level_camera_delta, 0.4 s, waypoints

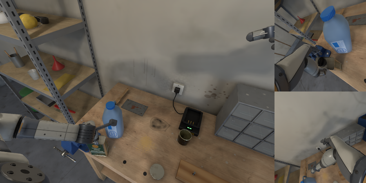R 249 90 263, -52 50 69, 83 14 53, 96, tips 15 -12 123, 21 106 124, 4 106 125, -13 107 122, -28 104 102. L -206 602 338, 1 100 -1, 46 -1 -89, 53, tips 15 -13 124, 24 -81 125, 6 -80 125, -10 -40 66, -21 -40 59. Camera 762, 0 67 74, 100 0 0

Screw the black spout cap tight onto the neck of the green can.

R500500500 L499500500500422501499t500500500i500500500m500499500r500500500l500501501
